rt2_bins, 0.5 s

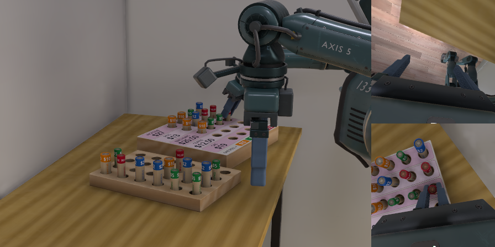R 431 -548 71, 42 -26 -87, -52 -86 1, 18. L 328 432 264, 0 0 -100, 0 -100 0, 110. Base. Camera 328 1312 583, 12 -95 -28, -99 -13 0

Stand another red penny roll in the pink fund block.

0 128 128 127 129 130 128 185 128 128 128 128 128 128 0 128 128 128
